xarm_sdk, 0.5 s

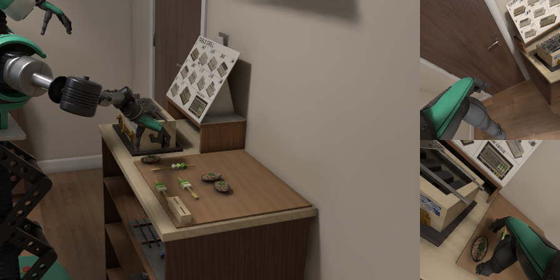R 463 -256 888, 1 1 -100, 99 -14 0, 84, tips 15 -3 124, 24 96 126, 6 96 125, -10 40 66, -21 39 60. L 364 497 1189, 0 0 -100, -100 0 0, 96, tips 15 12 123, 21 -106 124, 4 -106 125, -13 -107 122, -28 -104 102. Base. Camera -257 -1741 1525, 51 79 -34, 85 -53 5
right.set_servo_cartesian([463.2, -256.3, 887.6, 179.8, -0.3, 81.8])
right.set_gripper_position(741)
right.move_thumb(14.9, -2.9, 124.4)
right.move_index(23.9, 95.8, 125.9)
right.move_middle(6.1, 95.8, 125.5)
right.move_ring(-9.8, 39.8, 65.9)
right.move_little(-21.5, 38.8, 59.6)
left.set_servo_cartesian([363.7, 497.3, 1188.6, -180.0, 0.0, -90.0])
left.set_gripper_position(850)
left.move_thumb(15.1, 12.0, 123.1)
left.move_index(21.1, -105.7, 124.2)
left.move_middle(4.0, -106.2, 125.3)
left.move_ring(-12.5, -106.9, 121.5)
left.move_little(-28.1, -104.4, 102.2)
base.move(0.0, 0.0, 0.0)

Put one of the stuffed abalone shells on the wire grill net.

right.set_servo_cartesian([463.4, -254.6, 852.1, 180.4, -0.4, 80.0])
right.move_thumb(15.0, -2.8, 124.4)
right.move_index(23.9, 95.9, 125.9)
right.move_middle(6.1, 96.0, 125.5)
right.move_ring(-9.9, 39.8, 65.4)
right.move_little(-21.3, 38.7, 59.6)
left.set_servo_cartesian([363.8, 497.5, 1188.5, -180.0, -0.1, -90.0])
base.move(-0.1, 0.0, 0.0)
